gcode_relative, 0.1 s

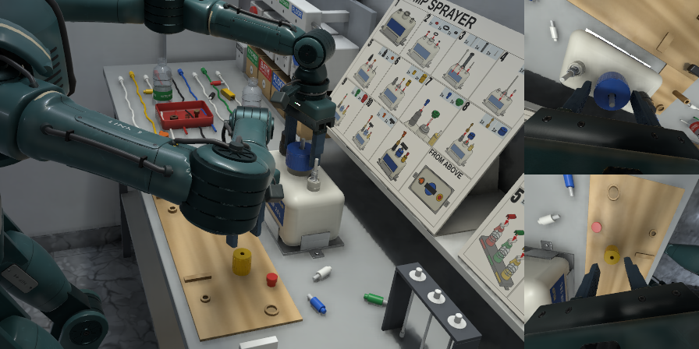R 417 -159 82, 0 0 -100, -93 -38 0, 44. L 577 -27 157, 0 1 -100, -23 97 1, 70. Base. Camera 119 -933 689, 33 80 -50, 94 -35 7

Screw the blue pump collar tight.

T2 G91 G1 X-0.4 Y-0.3 Z0.3 A-0.1 B0.0 C11.6 S70.0
